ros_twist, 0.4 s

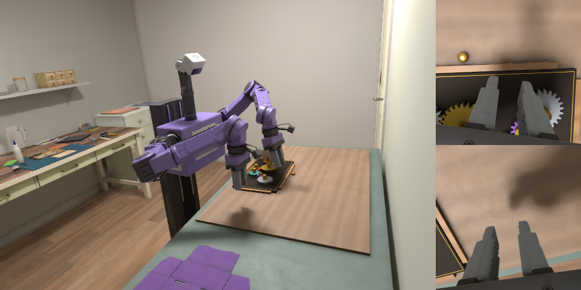R 503 -288 900, 0 0 -100, 2 -100 0, 27. L 544 -38 891, 25 -2 -97, -6 -100 0, 26. Base. Camera 1012 -1064 1356, -58 76 -31, 81 57 -11

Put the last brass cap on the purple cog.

right_twist: {linear: {x: 0.000, y: 0.000, z: 0.000}, angular: {x: 0.00, y: 0.00, z: 0.00}}
right_gripper: {position: 0.027}
left_twist: {linear: {x: 0.064, y: 0.128, z: -0.088}, angular: {x: -0.01, y: 0.00, z: 0.18}}
left_gripper: {position: 0.026}
cmd_vel: {linear: {x: 0.000, y: 0.000}, angular: {z: 0.000}}
